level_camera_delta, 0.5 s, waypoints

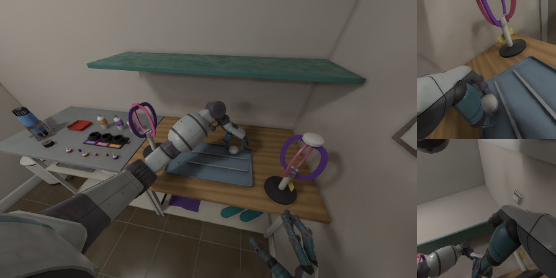R 180 472 127, -47 -8 88, 52 -83 20, 119, tips 21 -14 152, 30 130 154, 6 130 154. L 146 554 556, 1 100 0, -99 1 14, 50, tips 21 -20 153, 34 -90 154, 9 -90 154. Base. Head 24 41. Camera 597, 0 66 75, 100 0 0

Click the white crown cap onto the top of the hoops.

R501501500t500500500i500500500m500500500 L500485500500500500485t500494500i500503499m500503499 B500500500 E500500
